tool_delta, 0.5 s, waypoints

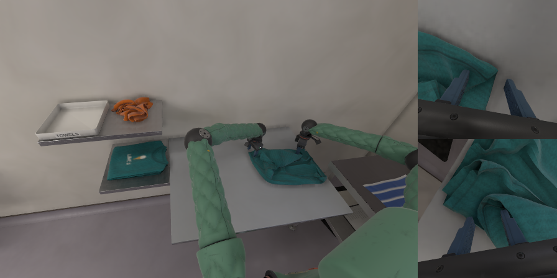R 622 930 917, -1 100 0, -47 -1 -88, 44. L 309 940 912, -1 99 10, -44 -10 89, 59. Base. Camera 966, 1 67 74, 100 -2 0

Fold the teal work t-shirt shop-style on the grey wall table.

R501500509500500500500 L500499510500500500500 B500499500
